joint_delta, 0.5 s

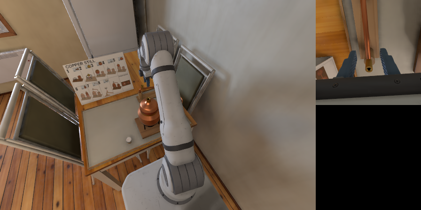R joints 11 46 79 0 54 80, 687 -118 154, 0 0 -100, -100 1 0, 44. Torso joints 483. Camera -6 117 772, 58 -27 -77, -42 -91 0

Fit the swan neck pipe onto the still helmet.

R501512500500488499500
